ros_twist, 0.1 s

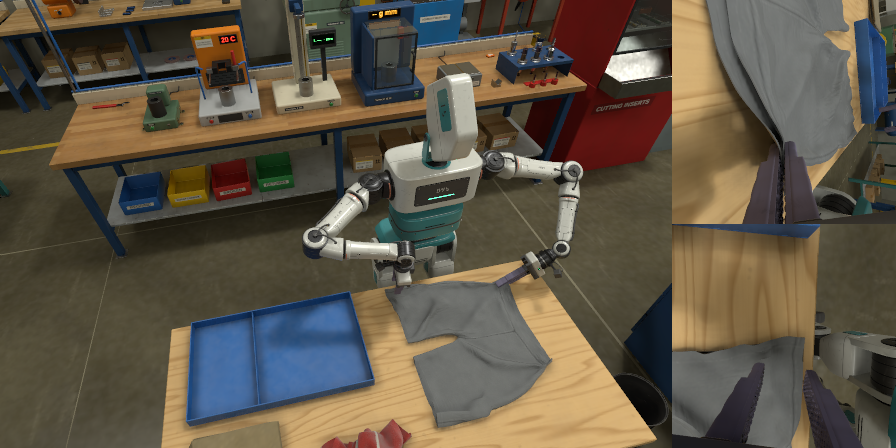R 279 -201 100, -22 2 -98, -96 16 22, 44. L 347 210 42, -1 -84 -54, 0 -54 84, 4. Base. Camera 1160 -601 1386, -70 14 -70, 24 97 -4

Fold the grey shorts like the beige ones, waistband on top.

right_twist: {linear: {x: -0.058, y: -0.032, z: -0.064}, angular: {x: 0.07, y: 0.23, z: 0.48}}
right_gripper: {position: 0.044}
left_twist: {linear: {x: 0.000, y: 0.000, z: 0.000}, angular: {x: 0.00, y: 0.00, z: 0.00}}
left_gripper: {position: 0.005}
cmd_vel: {linear: {x: 0.000, y: 0.000}, angular: {z: 0.00}}
